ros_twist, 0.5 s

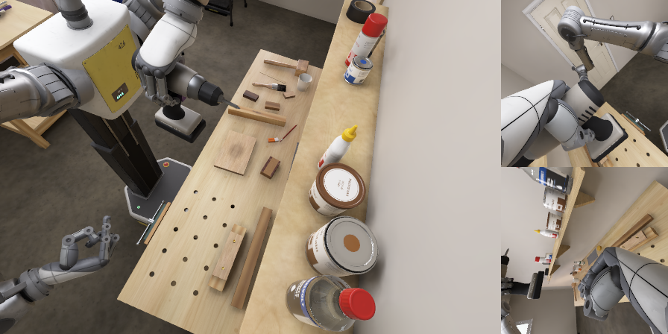R 407 -456 493, -12 98 15, 84 18 -51, 0, tips 23 48 87, 19 51 134, 6 47 80, -11 43 71. L 462 -192 684, 1 0 -100, 21 98 1, 25, tips 14 -24 133, 28 -64 135, 6 -66 136, -11 -57 130. Camera 721 -498 1054, -8 49 -87, 93 34 10

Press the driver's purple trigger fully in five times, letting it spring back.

right_twist: {linear: {x: 0.000, y: 0.001, z: 0.000}, angular: {x: 0.00, y: 0.00, z: 0.00}}
right_gripper: {position: 0.000}
right_thumb: {thumb_x: 0.000, thumb_y: 0.000, thumb_z: 0.000}
right_index: {index_x: 0.000, index_y: 0.000, index_z: 0.000}
right_middle: {middle_x: 0.000, middle_y: 0.000, middle_z: 0.000}
right_ring: {ring_x: 0.000, ring_y: 0.000, ring_z: 0.000}
left_twist: {linear: {x: 0.123, y: 0.127, z: 0.052}, angular: {x: 0.00, y: -0.03, z: 0.72}}
left_gripper: {position: 0.010}
left_thumb: {thumb_x: 0.000, thumb_y: 0.000, thumb_z: 0.000}
left_index: {index_x: 0.000, index_y: 0.000, index_z: 0.000}
left_middle: {middle_x: 0.000, middle_y: 0.000, middle_z: 0.000}
left_ring: {ring_x: 0.000, ring_y: 0.000, ring_z: 0.000}
